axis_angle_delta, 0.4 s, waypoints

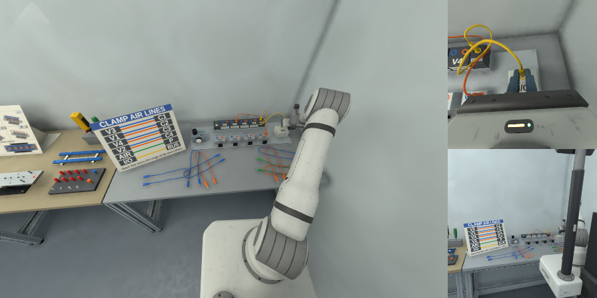R 770 -291 103, 72 3 -69, 5 -100 1, 12. Base. Camera 1 147 755, 65 -3 -76, -4 -100 0

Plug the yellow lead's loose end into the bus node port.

position: 0.1 0.1 -1.1; rotation: -0.03 -1.00 0.00 1.9; gripper: 0.0
